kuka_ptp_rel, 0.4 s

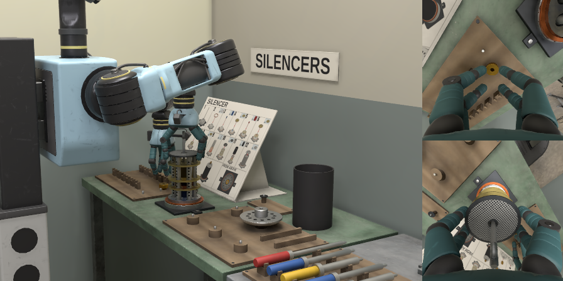R joints 105 -4 -103 83 -73 78 125, 395 109 148, 0 0 -100, -76 65 0, 79, tips 19 -46 131, 19 48 131, -19 48 131, -19 -47 131. L joints 108 67 -124 116 88 -71 91, 414 285 62, 0 0 -100, -73 -68 0, 19, tips 19 18 131, 19 -18 131, -19 -18 131, -19 18 131. Torso joints 661. Base. Camera -391 -1379 502, 50 85 -18, 86 -51 0

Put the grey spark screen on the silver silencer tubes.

R: GRIP(111.7)
R: SET_thumb({thumb_x -0.6, thumb_y -21.6, thumb_z -0.1})
R: SET_index({index_x 0.0, index_y 19.8, index_z -1.1})
R: SET_middle({middle_x 0.0, middle_y 22.6, middle_z -1.2})
R: SET_ring({ring_x 0.0, ring_y -23.4, ring_z -1.1})
L: GRIP(19.5)
